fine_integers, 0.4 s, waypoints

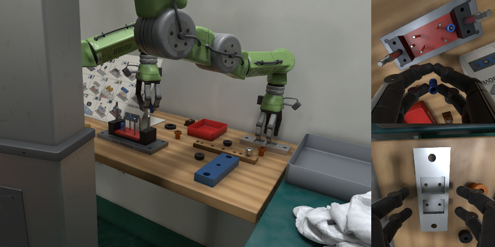R 476 -510 49, -1 0 -100, -94 35 1, 70, tips 18 -43 147, 18 43 147, -18 43 147, -18 -43 146. L 410 -85 121, 1 0 -100, 72 70 0, 0, tips 18 6 146, 18 -7 146, -18 -13 147, -18 14 147. Base. Camera -512 -383 388, 93 16 -32, 19 -98 7
47627,-50953,4893,17828,-25823,-59,7027,1847,-4302,14673,1842,4325,14661,-1842,4319,14687,-1842,-4301,14640,41014,-8533,12062,12185,28873,22,0,1845,609,14631,1842,-681,14647,-1842,-1251,14701,-1842,1397,14680,0,0,0

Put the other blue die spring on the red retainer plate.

47637,-50962,4916,17831,-25824,-48,7025,1847,-4312,14668,1842,4355,14661,-1842,4310,14694,-1842,-4307,14623,38990,-7992,13543,18647,25270,18,0,1845,368,14521,1842,-330,14462,-1842,-593,14481,-1842,749,14474,-7,-1,0
